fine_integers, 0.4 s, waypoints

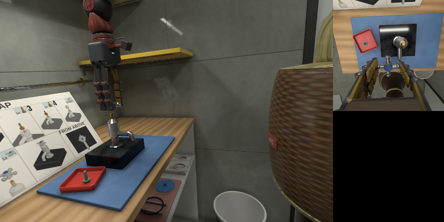R 666 -24 1054, 0 0 -100, -11 -99 0, 55. Base. Camera 366 474 1131, 23 -95 -21, -97 -22 -9
66624,-2390,105412,-31326,1716,18,5485,0,0,0

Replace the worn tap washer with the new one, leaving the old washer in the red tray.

71012,-7524,104239,-31381,1712,-76,4421,9,7,1
